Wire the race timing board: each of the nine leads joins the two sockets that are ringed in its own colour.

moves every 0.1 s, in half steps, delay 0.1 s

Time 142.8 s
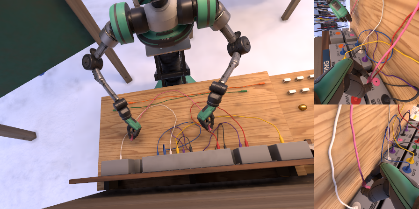C567 R415743289468557424593536487001t515535624i516558626m506545563r490543556l478542551e362695397 L526731297528567431596483522002t515465624i517442625m507455563r490457556l478458551e575708405

R504518430506468506500 L504584439503530502500
R504514435504478505500 L504566442502518501500
R504508442503488502500 L503546444500508500500
R504502454500494500500 L502524450
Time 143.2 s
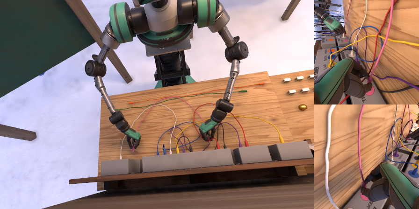C567 R416747275479558421592539505001t515535624i516558626m506545563r490543556l478542551e369695385 L527747284516568429598483505002t515465624i517442625m507455563r490457556l478458551e570707396

R504500465t502515495i502485494r500501500 L502508462
R501500482t502510497i502490497 L501500479t502486496i501514495
Rt502508497i502491497 L501500494500500500500t501492498i500509497
R499498502 Lt501493499i500507498
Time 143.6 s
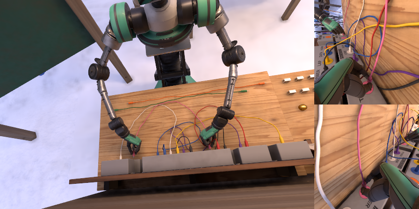C567 R417747268481558421592539507002t515535624i516558626m506545563r490543556l478542551e374696380 L527749278515568429598483505002t515465624i517442625m507455563r490457556l478458551e565706390

Ri501491497m500500501l501500501 Lt501492498
Rt501509498r500500501 Li501508498m500500501
R499500497 L499500497
R501500491497496501500 L500498493
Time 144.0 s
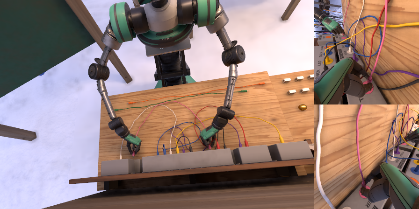C567 R417747269481558421592539507002t516534624i516558626m506545563r490543556l478542551e374696380 L527749278515568429598483504003t515466624i516442626m507455563r490457556l478458551e565706390

R501498487497494501500 L498496487503498499500
R502498485 L498498487
R501500487 L500500488
R502500489 L501500491
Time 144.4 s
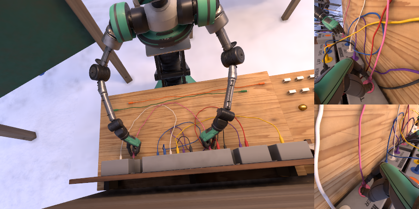C567 R417747266483557420591540509002t516534625i516558626m506545563r490543557l478542552e376696378 L527749275516569430598483505003t515466624i516442626m507455564r490457556l478458551e564705388

R500498493 L501498491
R501498494 L500498493
R500498493 L501500494t501490497i502510497l500500501
R500500493t500510497i502490497 L501500494t501488497i502512496
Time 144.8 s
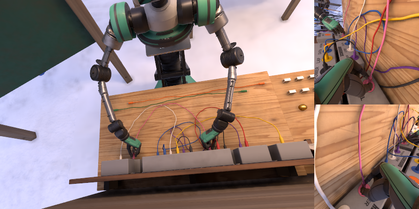C567 R418747265483557420591540509002t516534624i516558626m506545563r490543557l478542552e377696377 L527749274516569430598483505002t515466624i516442626m507455564r490457556l478458551e562705386

Rt500511496i502488496r500500499 Lt501487496i502513495m500500499
Rt500513496i502486496m500500499 Lt501485495i502515494
Rt500514495i502485494l500500499 Lt501483495i503516494l500500499
R500500496498500499500t501521492i504477491m500500501l500499500 Lt502475490i504524489m500500501l501500500
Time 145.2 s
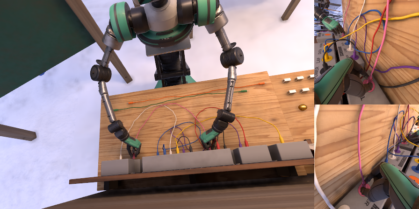C567 R417747264483557420591540509002t516535624i516558626m506545563r490543556l478542552e378696377 L527749274516569430598483505002t516465624i516442625m507455563r490457556l478458552e562705386

R500500493494500499500t503533484i507467482m500500501r500499500 L501500494t504464482i507534481r500500501
R500502488t504537480i508463478 L502500489t504462480i506537478
R498500480496500500500m500500499l500501500 L502500485m500500499r500499500
R497498475t504536481r500501499 L505500480i507537478
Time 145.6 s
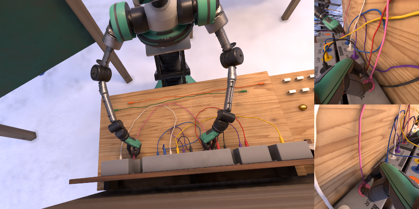C567 R418747264483556419592539508000t516536624i516558626m506545564r490542557l478541551e378696377 L527748273516569430598483505000t516464624i517442626m507455564r490457557l478458552e562704385

R497498475 L505502480l500500499
R498498473 L503502479
R498498473 L504502477
R495498474
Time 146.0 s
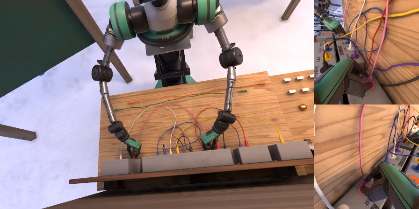C567 R418747263484556419592539508000t518537623i516558626m506545563r490543556l478542551e379696376 L527748272516569430598483505000t516463624i516442626m507455563r490457556l478458551e561704384

hold
L505502484
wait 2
R497500489497496501500 L502500492
R498500496500492500500 L500500500
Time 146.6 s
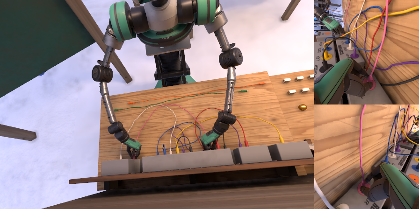C567 R418747262484556419592539509000t518537623i516558626m506545563r490543556l478542551e380696375 L528749272515570430598483505000t517464624i516442626m507455563r490456556l478458551e560703383

R496500491500494500500 L500500500
R496498484 L500500500
R497498482
R495498481
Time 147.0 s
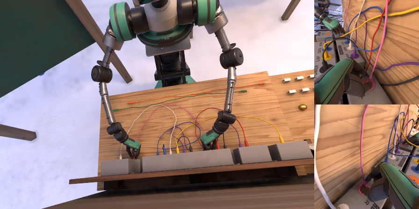C567 R418747262487556418591539512000t518537623i516558626m506545563r490543556l478542551e379696375 L528749272516569430598483505000t516464624i516442626m507455563r490456556l478458551e561704384

R496498479
R494498478 L499500497500502500500
hold
hold
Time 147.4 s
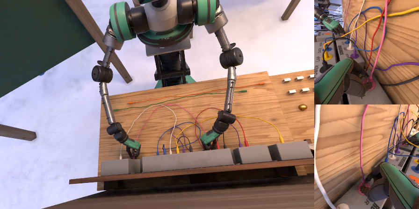C567 R417747262487556418591539513000t518537623i516558626m506545563r490543556l478542551e380696375 L528749272515569429598483505000t515464624i516442626m507455563r490456556l478458551e561704384

R497498486t502533484i507464480 Lt505465482i507536480
R498498492t501529486i506467483 L498500499t504468485i506532483
R498500496t501527488i506470485 L500500500t504471487i506530485
R499500502t500525489i505472486 Lt502478491i504523490r500500499
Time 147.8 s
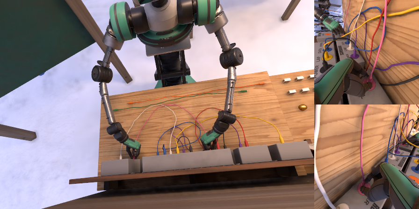C567 R418747262487556418591539513000t518537624i516558626m506545563r490543556l478542551e379696375 L528748272515569429598483504000t515464624i516442626m507455563r490456556l478458551e561704384

R499500502t501524490i505473488 Lt501486496i502515495m500499499
Rt501523491i505475489 L502500501t501488497i502513496
Rt501520492i504478490 Lt502486496i503515495
Rt501522491i504476489 Lt501487496i502514496m500501500
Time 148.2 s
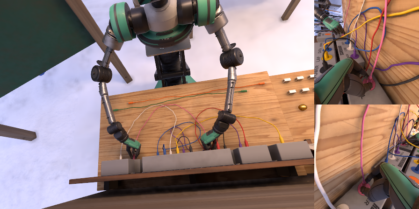C567 R418747262487555418591539512001t517536624i516558626m507545563r490543556l478542551e379696376 L528748272515569429598483504002t515465625i516442626m507454562r490457555l478458550e562704385

Rt501517494i503481493 Lt501488496i502513496
Rt500506499i499493498 Lt501493497i501508497m499500502r500501502l500501501
R501502498t500499500i498500500 L499500497t500502499i500498499m499501507r500503506l501502505
R501500498t501499500i499501500 Lt500508500i499491499m499501510r500502505l501502507
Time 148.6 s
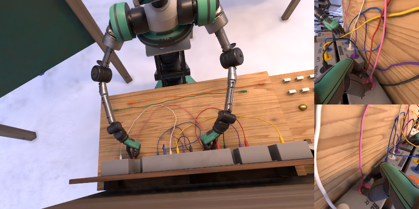C567 R417747262487555418591539512001t516535624i517559626m506545563r490543556l478542551e379696376 L528749272515569429598483504002t515465625i516442626m507455562r490457556l478458551e562704385

Rt501498500i499502500 Lt500509500i499490499m500501506r500502509l501501505
R500500500i499502499 L499500502t500508500i499491500r500501507
R500500504t500499499 L499500506t500501500i499496500m500500502r500500507l500500502
R497496524500502500500t499493500i499507500m500500502r500499502l500499501 L499496525t501500500i499498500
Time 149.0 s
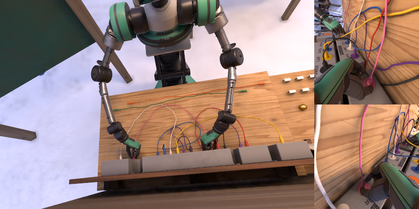C567 R417747262487555418591540512005t517533624i516561626m506545563r490543556l478542551e379696376 L528748272515569429598483504013t515473624i515434625m506456571r490460563l479460557e561704385

R496490546498506499500i500506500m500499507r500500504l501498505 L497488547500498500500i500499500l500500502
R496484565498518496500t499496501i500504500m500500506r500499504l501499503 L494470569500488500500i500501500m500500502
R499482576495530492500t499499500m500500503r500498507l501499505 L492450579500476500500r500500498e541518564
R501480577493536491500m500499504r500498505l501499504 L491430578498468499500t499500500i500502500
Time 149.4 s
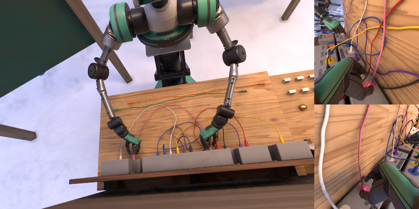C567 R416745270482555418592539506014t516527624i515567626m507544568r490543559l478540555e372696383 L527746280518569430598482507015t516473624i515431625m506456573r490459568l478460559e567706392

R501478573493536491500r500500503 L492420572498462499500i500502500m500500501
R496480565493538491500m500499504r500500502l500500502 L501420568501460498500
R492484560493538491500 L515430569504460498500
R484488558492538490500m500501502l500500501 L534450572504460498500
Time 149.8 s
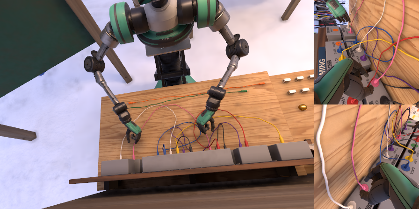C567 R415741286465553423593533481013t515527624i515567626m507543572r490541564l479539558e364696395 L526730296535568435593482531014t515473624i515433625m506457574r490460567l478460559e573709402

R481490556492538490500r500499501 L549468574501458498500e517508545
R474492555493540491500 L559486573501458498500e517508554
R474496552493540491500 L564496568500458500500
R471498548493538491500 L567504563500458500500
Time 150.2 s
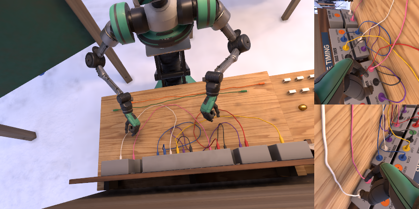C567 R411739298449552432586525455013t515527624i515567626m507543574r490540566l479539559e363700406 L535722312552568448581481556014t515473624i515433625m506457574r490460566l478460559e577710411

R470502547493538491500 L568512562497458501500
R468500546492538493500 L569516560496460500500
R467502548492538493500 L572520559494460499500
R465502547495538492500 L574522556493460500500
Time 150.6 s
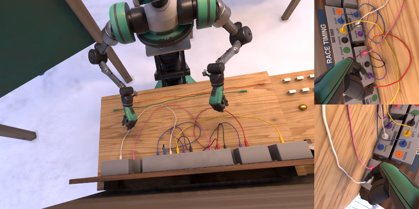C567 R404740308436553445572518433013t515527624i515567626m507543574r490540566l479539559e364704416 L549724325564567463562484577014t515473624i515433625m506457574r490460566l478460559e581709424

R465504547495540492500 L576524552491458499500
R463504546493540491500 L576526552489460498500
R463506546493538491500 L578530553490460497500e490498571
R462506547495538492500 L579534559490460497500
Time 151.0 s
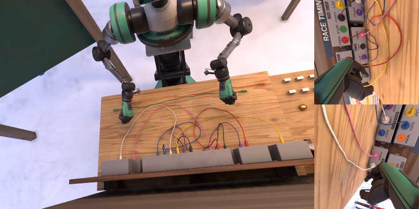C567 R396740319426556462552510415013t515527624i515567626m507543574r490540566l479539559e367708424 L564728337572565477539490592014t515473624i515433625m506457574r490460566l478460559e583707439

R461510549494538494500 L578540565490460497500
R458512552492538493500 L569552567490462497500
R458518552493536491500 L560560564493466496500
R460526548495534492500 L545564553495472497500
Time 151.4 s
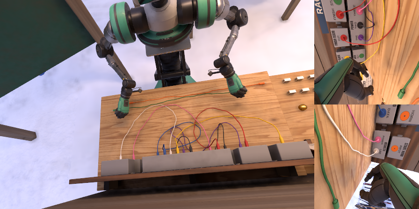C567 R388743330422559480528504404013t515527624i515567626m507543574r490540566l479539559e370710433 L579735350577563491513497599014t515473624i515433625m506457574r490460566l478460559e579706455

R465532542496530495500 L531562537497480498500
R473530533499518497500 L521552524
R481524524 L514538515
R490514513500502500500 L509520508
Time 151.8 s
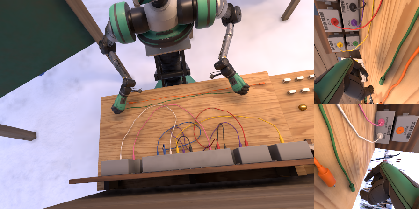C567 R380748340422562494508500400013t515527624i515567626m507543574r490540566l479539559e374711440 L587747359579562501499500600014t515473624i515433625m506457574r490460566l478460559e574707462

hold
hold
L500500500
R500500500t500502500i500498500 L500502500t500498500i500502500
R499508502500498500500t500504499i500494499r500500499 L499510502t501496499i501504499r500500499
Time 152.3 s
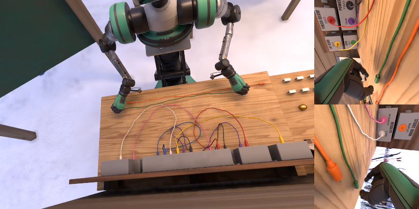C567 R379750341422562494507500400013t515527624i515567626m507543574r490540566l479539559e374710442 L588750360579562501499500600014t515473624i515433625m506457574r490460566l478460559e573706463

R498518503t500502500i500498500r500501500 L497518501t500498500i500502500
R497524505 L497522501t500496499i500504499
R498524503499498502500 L500524500t501491498i501509498m500500497r500500497l501500498
R499520502 L500522500t500499500i500501500m499500500r500500501l501501500
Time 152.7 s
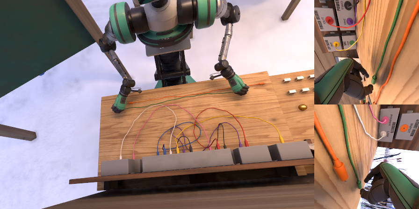C567 R378753342422562494508500400009t515529624i515564626m507543574r490541566l479539559e374710443 L588753360579562501499500600009t515470624i515436625m506457574r490460566l478460559e572707463

R500516500t500502500i500496500r500499500 L499518502502500501500t500496499i500503499m500500499r500500499l500500499
R501510498t500504500i500494500 L499512502t500505502i500499502m500500502r500500502l500500501
Lt500504501i500501501l500500501
Rt500504500i501494500 Lt501498500i500501500m500500501r500500501
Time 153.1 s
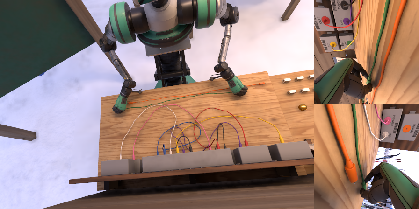C567 R378757342421561493509500400007t515531624i515562626m507544574r490540566l479539559e374710443 L588756360579562501499500600004t515467623i516440624m506457573r490460565l479461558e571708463

R500500500t500504500i501493500 Lt501486497i501509497m500500497r500500497l500500498
Rt500501500i500497499 Lt502481494i503515494l501500497
Rt501507498i502491497m500500499r500501499l500500499 Lt502484495m500500497r500500497
Rt502513495i503486494m500500497r500500497l501500497 Lm500500497r500500497l501499497
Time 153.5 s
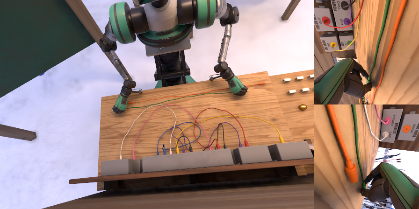C567 R378757342421561493509500400003t515533625i516558627m507544574r490540566l479539559e375711443 L588756360579562501499500600001t515465624i516441625m506456572r490460564l479461558e571708463

R500498500t501509497i502490496 L502502501m500500497r500500497
R500490500t501510497i502488496m500500497r500500497 L502492501m500500497r500500497l500500498
R502478501t501512496i502487495m500500497r500500497l501500498 L499480502m500500497r500500497l500500498e512492500
R504464500t501507498i501493497m500500497r500500497l500500498 L497466501t501489497i501513496m500500497l500500498
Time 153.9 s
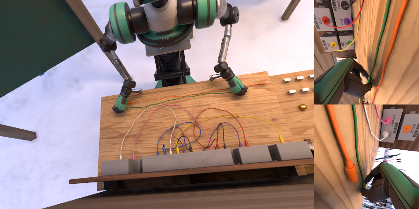C567 R378756342421561493509500400002t515533624i516557626m507544571r490540563l479539557e374710443 L588756360579562501499500600001t515465624i517441625m506456569r490460560l479460555e571708463

R507458500m500500497r500500497l500500498 L493460500t501494499i500507498m500500497r500499497l500499498
R511458502m500500497r500500497l500500498 L488458500t501495499i500506499m500500497l500499498
R513464501m500500497l500501498e495496492 L488462500i501505498m500499498
R509478501e495498492 L493478500r499498499l500499499
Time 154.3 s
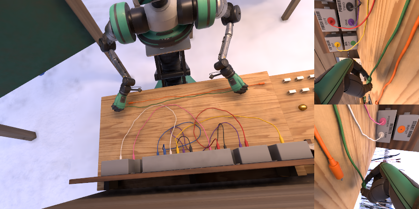C567 R380749342421561493509500400002t515533624i516558625m507544567r491540560l479539554e373710443 L586748360578562501499500600002t515466624i516441625m506456565r491459557l479459552e573707463

Rm500501498r499501499l500501499 L497492501
hold
R500498500
R503496499r500501499l500501499 L499496497501502498500
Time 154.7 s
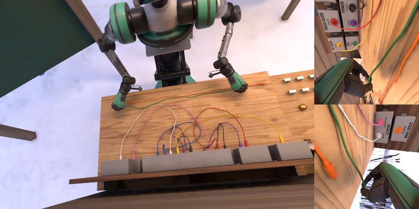C567 R381746342421561493509500400003t515533624i516558625m507545564r490540558l479541552e373710442 L585746360578562501499499600003t515466624i516441625m507455564r490458556l478458551e573707463

R517482491501494498500 L503482488505508496500
R536466482501488498500 L506466474509514493500
R555452470500482500500i500493498r500502499 L511452462515520495500
R569448462500478500500 L514448457519524495500
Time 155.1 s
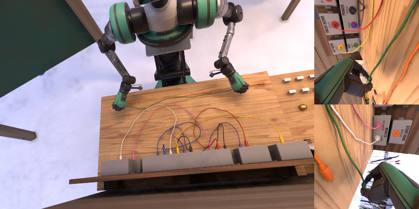C567 R384742340422562490513500401003t515533624i516558625m507545564r490541557l478541552e373710440 L586742357580560499504496600003t515466624i516441625m507455564r490458556l478458551e576705461

R581448458500474500500 L514450457522526494500t501493498i501506498
R589454460498472499500 L513456459522526494500t501491497i501508498m500500499e551462449
R593462465499470497500 L514462457525524494500t501489496i501510497
R597468470499468497500t502509497i502491497m500500499 L513468454525524494500t501492497i501508497
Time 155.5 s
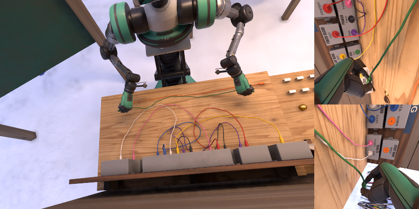C567 R401732331425562476530500405003t515533624i516558625m507545564r490543556l478542552e375715429 L588732348582557494521481596003t515465624i516441625m507455564r490458556l478458551e586699451

R603474475501466498500t502510497i502489497e525516450 L515474451523524493500t501491497i502510496
R603478480498466499500t502512497i502487496e526514453 L517476452523524493500t501489497i502512496
R603480484499464497500t501513496i502485495e528514456 L517478452523524493500t501487496i502513496
R604484485499462497500t501515495i502484494l500500499e529514459 L516482449521524492500t501485495i502514495r500499499
